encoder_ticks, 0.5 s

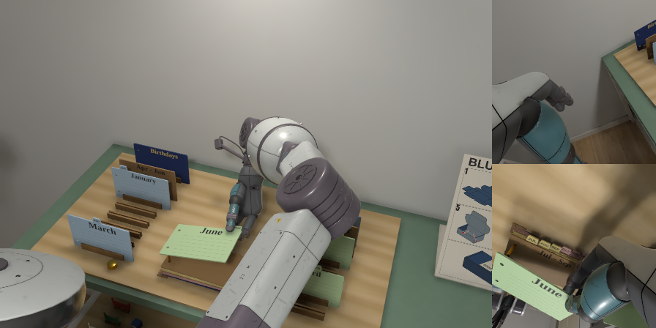R joints 150 25 -135 69 147 -116 42, 684 -193 108, -99 11 -4, 1 -21 -98, 0, tips 21 48 153, 34 66 155, 9 66 154. L joints 87 73 -9 113 76 -101 25, 632 493 243, 0 0 -100, -100 0 0, 119, tips 21 13 152, 30 -130 154, 6 -130 154. Torso joints 278. Base. Camera -190 -407 985, 78 16 -61, 21 -98 1
3750,2329,512,2830,3719,733,2529,0,21,48,153,34,66,155,9,66,154,3033,2878,1946,3335,2918,901,2333,119,21,13,152,30,-130,154,6,-130,154,278,0,0,2048

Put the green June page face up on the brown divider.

3728,2338,536,2830,3697,736,2538,0,22,60,149,32,58,152,9,61,152,3036,2877,1945,3334,2918,899,2333,119,21,13,152,30,-130,154,6,-130,154,277,0,0,2048
